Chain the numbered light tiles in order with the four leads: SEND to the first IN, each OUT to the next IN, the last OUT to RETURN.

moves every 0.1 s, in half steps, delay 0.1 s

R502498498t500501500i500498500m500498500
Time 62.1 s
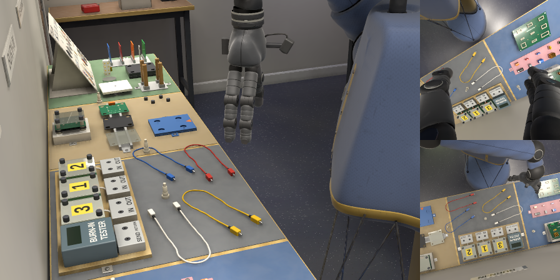C526 R516603491500600500471500404152t500408677i515590678m485590678e533492600

Rt500497497i500495500m500495500
Rt500513504i500478506m500478506
Rt500534510i500472507m500472507
Rt500535509i500472505m500472505
Rt500526505i500476502m500472502
Rt500514501i500483500m500472500
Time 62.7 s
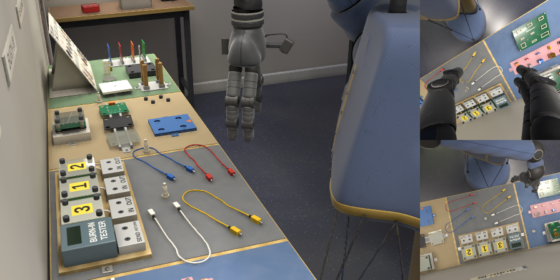C526 R516603491500600500471500404105t500435685i515563685m485563685e533492600

Rt500511499i500486498m500472498
Rt500510499i500489498m500473496
Rt500512497i500491497m500473494
Rt500513496i500491497m500474492
Rt500513495i500492496m500475490
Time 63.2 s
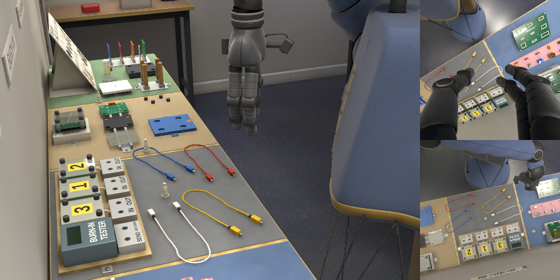C526 R516603491500600500471500404057t500454685i515542683m485525682e533492600

Rt500513494i500493496m500476488
Rm500478487
Rt500505497i500498499m500482487
Rm500488489
R504498500m500493491
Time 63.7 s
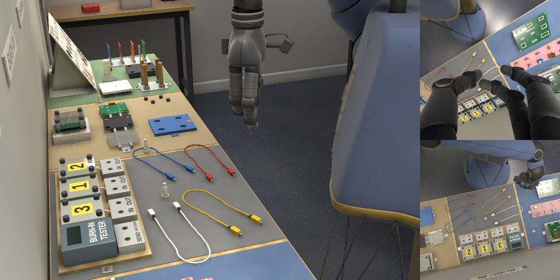C526 R516603491500600500471500404013t500473677i515531678m485486664e533492600

Rm500494491
R504498498m500494491
Rm500495491
R502498498m500495491
Rm500495491 B499501501
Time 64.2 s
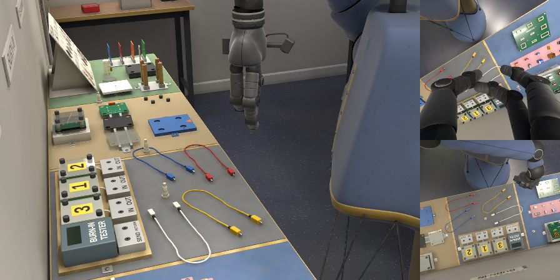C526 R516603491500600500471500404010t500472677i515531678m485480654e533492600

Rm500495490 B494508510
Rm500496490 B486519526
Rm500496490 B478529541
Rm500496490 B471537552
Rm500497490 B466543559
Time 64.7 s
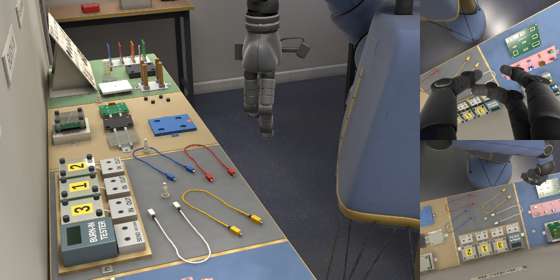C526 R524602476500600500478500402008t500473676i515531678m485477644e533492584

Rt500502500m500498491 B466544560
Rt500503499m500499491 B468540555
Rt500504498m500500491 B473533546
Rt500504498m500500492 B482524534
Rt500503497m500501492 B491513517
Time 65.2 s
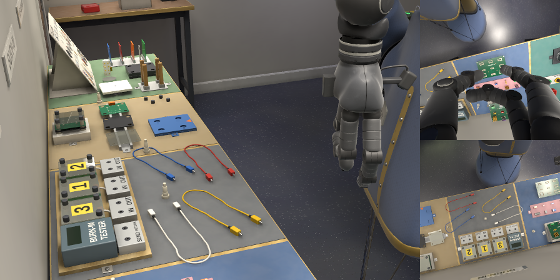C526 R552603433500600501498501400004t500476676i515531678m485473631e540492541

Rt500503497m500501492
Rt500503497m500501495
hold
Rt500502498
hold
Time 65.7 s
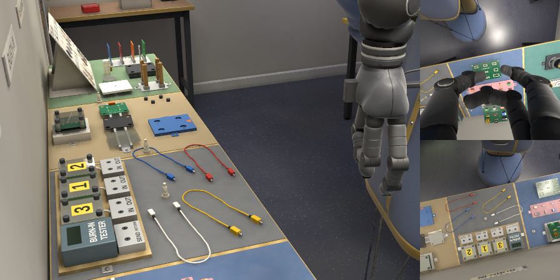C526 R558602426500600500502500400000t500481671i515531678m485475619e541492535

hold
hold
R487506517502486502500
R472516532502470504500
R464520542504454504500
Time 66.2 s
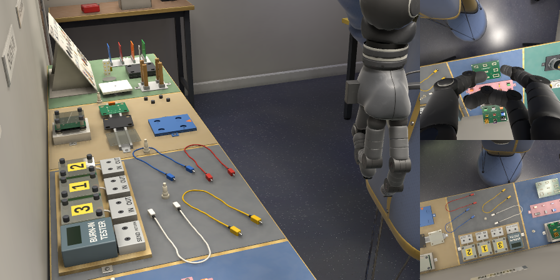C526 R558603427499600501507501400000t500483670i515531678m485475619e542491535

R459522546506444504500e514482527
R459522546508440504500
R461522544508440504500
R462524542508440504500
R460524542510440505500e523482513
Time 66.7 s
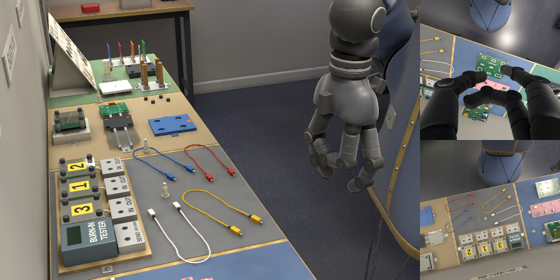C526 R547610439495600505555507417000t500483670i515531678m485475619e545487543

R461524544512440505500e527480510
R464522542512440503500e523482509
R464522542512440503500e521486509
R463524544512440501500e520488509
R465524546514440501500
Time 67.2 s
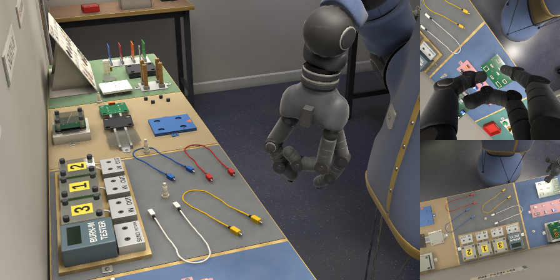C526 R535617452488599510591515462000t500483670i515531678m485475619e551483546

R463522546514440501500
R465524544514440501500
R465526546516440499500e518490499
R465524546516440499500e520490495
R467524544516442499500e492502506
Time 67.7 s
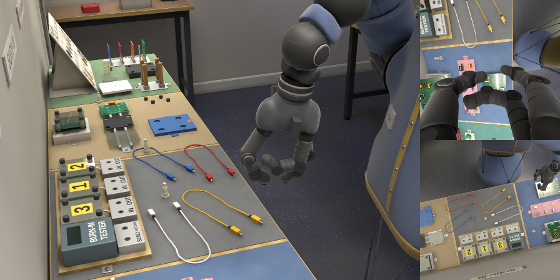C526 R524624465482597514597514520000t500483670i515531678m485475619e555480548

R467524546518442497500e469514512
R463526550518442497500
R465526550518442497500
R467524548520442497500
R467524548522442497500e473512508
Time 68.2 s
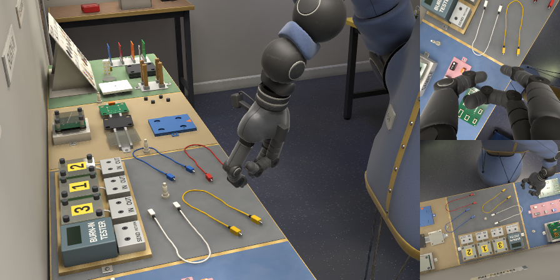C526 R514632479477596518571503571000t500483670i515531678m485475619e553481550

R465524548522442495500e465516514
R463526552522442493500e482508505
R465524552522444493500e496502498
R467522550522444493500e477514511
R467524552524444493500e457524524
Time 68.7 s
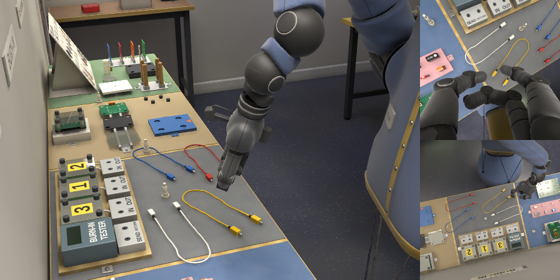C526 R504639494471593523522483596000t500483670i515531678m485475619e549483552

R463524554524444493500
R461524552526444494500
R463522552527446492500
R465522552527446492500e456528526
R463524554529446490500e450532529
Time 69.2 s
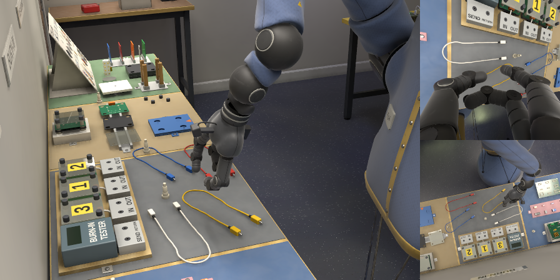C526 R493646509465590527469461587000t500483670i515531678m485475619e542487556

R459526554529446490500e469522512
R461528550529446490500e463528516
R465530548531448490500e446540527
R465536546531448488500e434554532
R467542542531448488500e436558528
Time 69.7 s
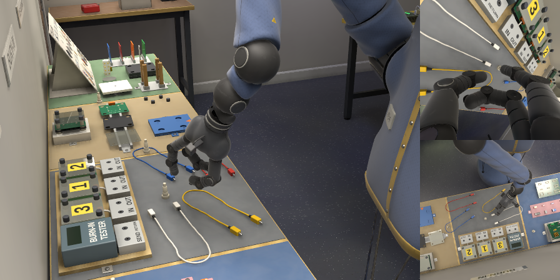C526 R483653523461586531431450552000t500483670i515531678m485475619e530495564

R474544535529454490500e450548507
R480544527525462491500e452550503
R485542517518470493500e445558515
R487540515514478495500e455552511
R493522510508488498500
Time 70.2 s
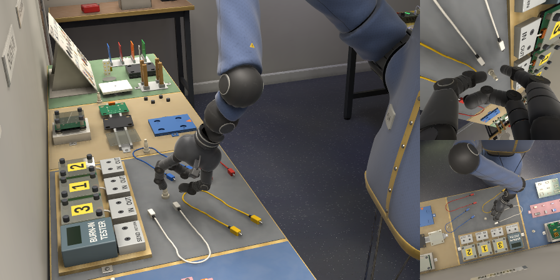C526 R475665534456583535413452505000t500483670i515531678m485475619e515509569

R500504502
hold
hold
R502498498
hold
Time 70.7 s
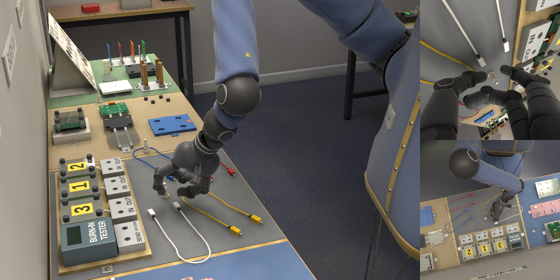C526 R473670535455582535412453496000t500483670i515531678m485475619e512512569

R502498496
hold
hold
hold
R506506492
R513516487500498500500
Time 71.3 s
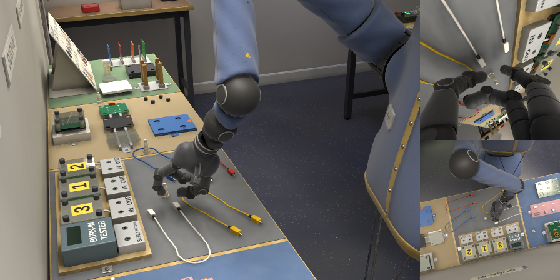C526 R473670535455582535412453496000t500483670i515531678m485475619e512512569

R517520483500496500500
R517520485500496500500
R511520491
R504520496
R502516498
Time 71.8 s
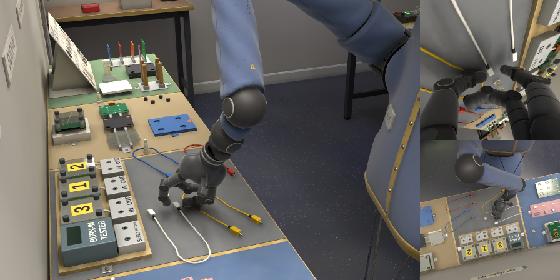C526 R476676532454582534412453494000t500483670i515531678m485475619e509516564

R502510498
hold
hold
hold
Rt500509501i500484499
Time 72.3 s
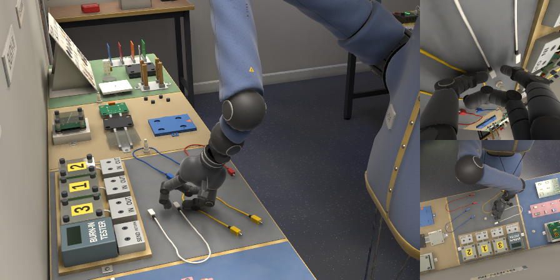C526 R476677532455582534411454494000t500485668i515531678m485475619e508518564

Ri500483498
Ri500482498
Ri500482496
Rt500507496i500481495
R500504500t500508494
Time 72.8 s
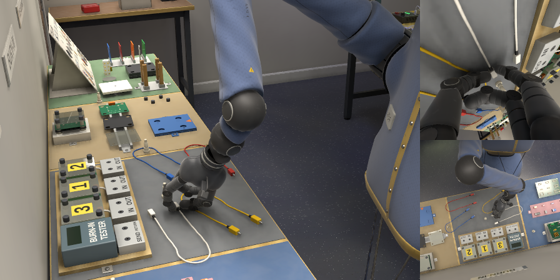C526 R476678532455582534412454494000t500491670i515518678m485475619e508518564

Rt500508494
Rt500508494
Rt500510493
Rt500512492
hold
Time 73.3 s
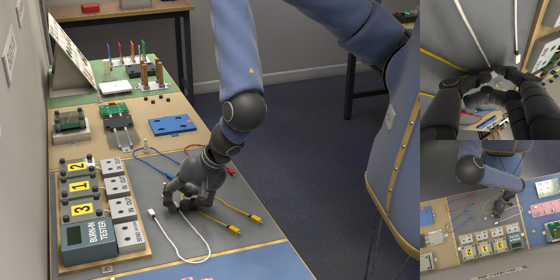C526 R476678532454582534412453494000t500492668i515518679m485475619e508518563

hold
hold
R500498498
R500494498
hold
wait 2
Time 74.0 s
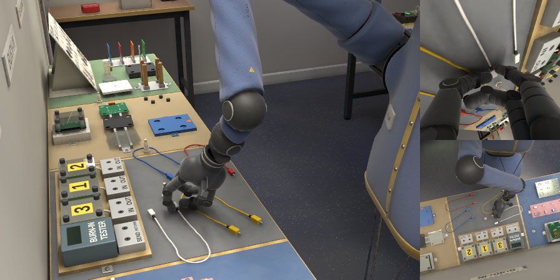C526 R476677532454582534412453494000t500493667i515519679m485475619e508518563

hold
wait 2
Rt500484503i500513500
Rt500482502i500511497
Rt500485500i500511497
Rt500491502i500509499
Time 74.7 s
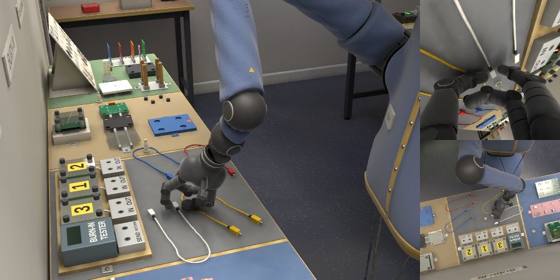C526 R476677532454582534412453494000t500484667i515527678m485475619e508518563

Rt500498502i500504501
Rt500500503i500501501
Rt500501503
Rt500500502
hold
hold
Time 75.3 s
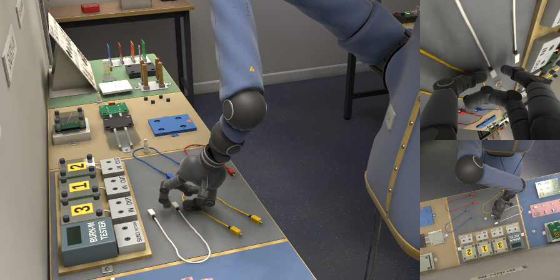C526 R476677532454582534412454494000t500483669i515531678m485475619e508518564

R500490500
R500478500
R500466500
R502462498
R502474498e512484505
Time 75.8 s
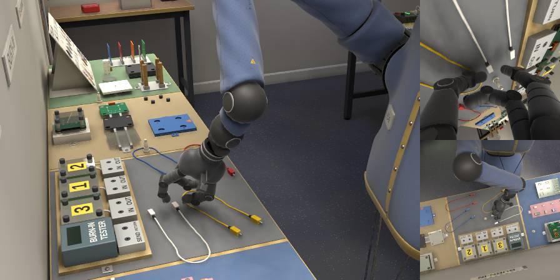C526 R476672532454582534412453494000t500483669i515531678m485475619e511515565

hold
hold
hold
R500506500
R498516500500500502500
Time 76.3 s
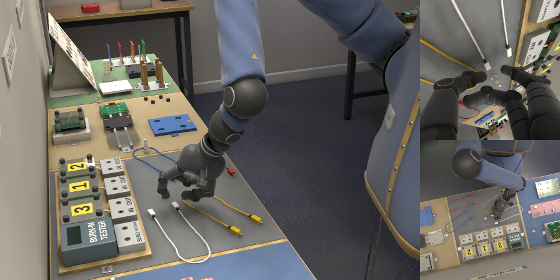C526 R476670532454582534412453494000t500483669i515531678m485475619e512512566

R498520502
R498520502500500502500
R498522500
R502522500
R502516498
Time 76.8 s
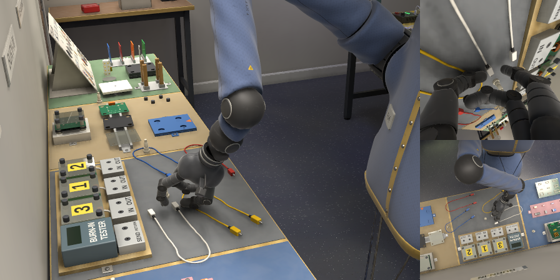C526 R475677533453581534412452494000t500483669i515531678m485475619e509517564

R502510498
R500510498500498502500t500498501
Rt500497499
Rt500496497
Rt500492497
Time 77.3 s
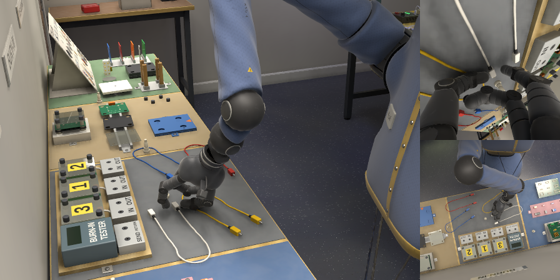C526 R475678533454582534412453493000t500487667i515531678m485475619e508518564

Rt500496500i500489500
Rt500503504i500483498
R502504498t500513505i500483498
Ri500482496
Rt500510502i500482496
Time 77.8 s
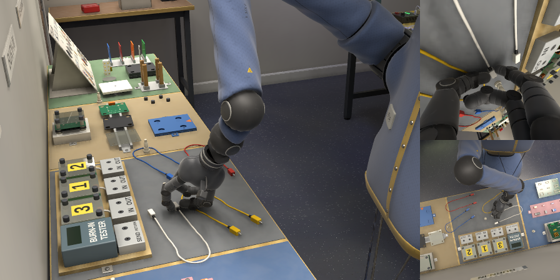C526 R475678533454582533412453493000t500490666i515518677m485475619e507519565

Ri500480494
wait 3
Rt500507497
hold
hold
R498496500
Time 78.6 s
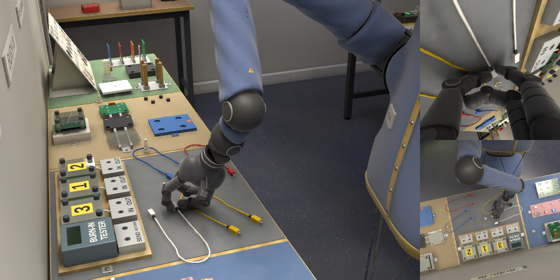C526 R475678533453582533412452493000t500493670i515519679m485475619e508518564

R498486500
R500472500
R502464498
R504472498e514482505
hold
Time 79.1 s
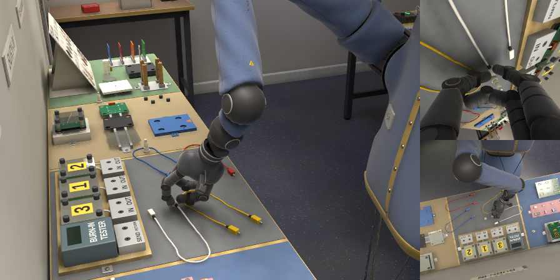C526 R475673533453581533413452493000t500491672i515514678m485475619e510515566

hold
hold
R500514498
R502528498
R502526498
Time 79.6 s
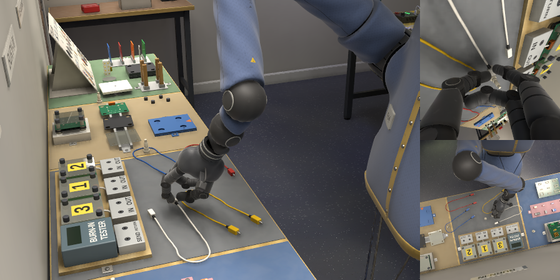C526 R475673533453581534413452493000t500491672i515514678m485475619e511515565

R502516498
R504510498
hold
Ri500483494
hold
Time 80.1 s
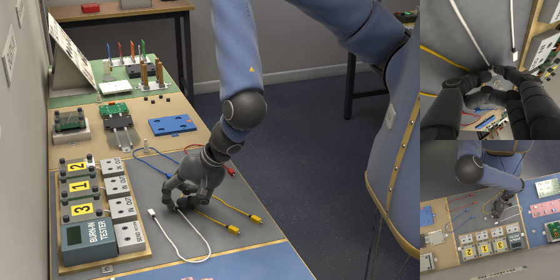C526 R475677533452581534413451493000t500493671i515516678m485475619e508518564

Rt500489502i500508500
Rt500484500i500513499
Rt500485500i500511498
Rt500485499i500513498
Rt500491501i500508501
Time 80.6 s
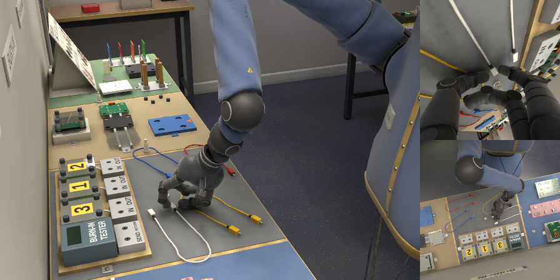C526 R475677533452581534413452493000t500488668i515525677m485475619e508518564

Rt500495502i500504502
Rt500498503i500500502
Ri500498501
hold
hold
R502490498
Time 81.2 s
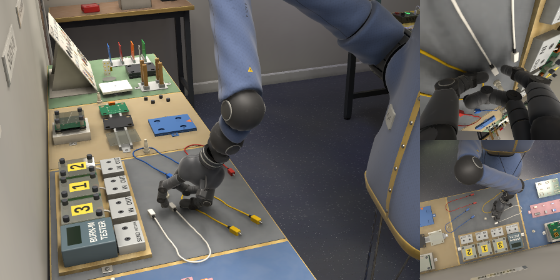C526 R475677533453582534412452493000t500486668i515531678m485475619e508518564

R502478498
R502468498
R502462498
R502474498
hold
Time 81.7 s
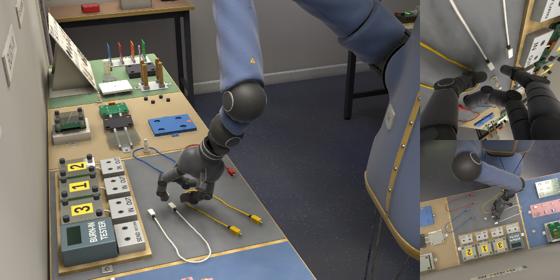C526 R475671533452581534413452493000t500483670i515531678m485475619e511514567

hold
R494516496500490502500e490512499
R490530493500482502500
R494530496
R498522498498496500500
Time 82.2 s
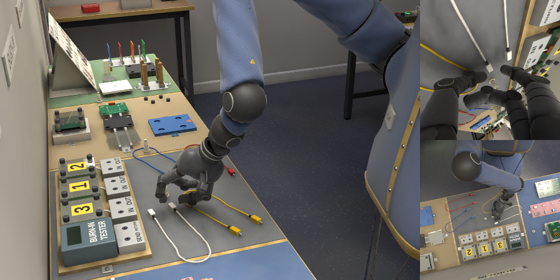C526 R474674532450581530414451488000t500483670i515531678m485475619e510515567

R502512498
R502508498
hold
Rt500498500
hold
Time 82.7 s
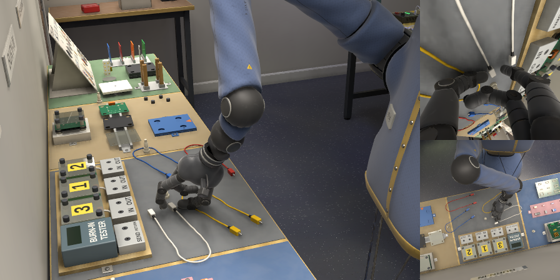C526 R474677532450582529413452486000t500485669i515531678m485475619e508518568

Rt500498498
Rt500509500i500490500
Rt500509502i500482498
Ri500482497
Rt500502502i500481496
